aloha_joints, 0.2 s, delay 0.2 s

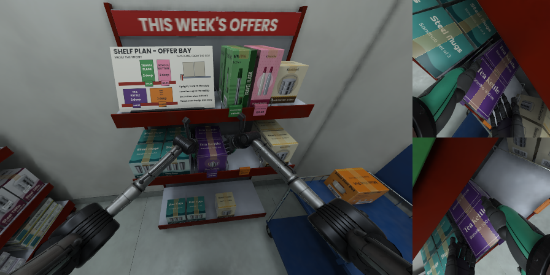R joints 43 19 -38 72 48 -52 99, 645 -43 965, 24 89 -39, 62 -45 -65, 29, tips 55 104 74, 27 142 98, 5 153 103, -17 144 98, -40 122 86. L joints 40 13 -43 77 24 -55 128, 636 -12 961, 43 -81 -40, -50 -58 64, 30, tips 56 -104 75, 27 -143 97, 5 -153 102, -18 -145 98, -40 -123 85. Torso joints 356. Base. Head 0 36. Camera 102 0 1427, 79 0 -61, 0 -100 0
[0.706, 0.230, -0.747, 1.347, 0.412, -0.961, 2.230, 0.31, 0.056, -0.104, 0.075, 0.027, -0.143, 0.097, 0.005, -0.153, 0.102, -0.018, -0.145, 0.098, -0.040, -0.123, 0.085, 0.745, 0.340, -0.661, 1.251, 0.833, -0.911, 1.725, 0.30, 0.055, 0.104, 0.074, 0.027, 0.142, 0.098, 0.005, 0.153, 0.103, -0.017, 0.144, 0.098, -0.040, 0.122, 0.086, 0.356, 0.000, 0.000, 0.000, 0.001, 0.627]

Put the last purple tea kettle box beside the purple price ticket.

[0.700, 0.221, -0.747, 1.331, 0.431, -0.920, 2.212, 0.27, 0.056, -0.104, 0.075, 0.028, -0.140, 0.100, 0.005, -0.150, 0.105, -0.017, -0.142, 0.100, -0.038, -0.120, 0.088, 0.742, 0.325, -0.660, 1.228, 0.872, -0.895, 1.687, 0.27, 0.056, 0.104, 0.074, 0.026, 0.137, 0.104, 0.004, 0.152, 0.101, -0.017, 0.142, 0.100, -0.040, 0.121, 0.087, 0.356, 0.000, 0.000, 0.000, 0.002, 0.627]
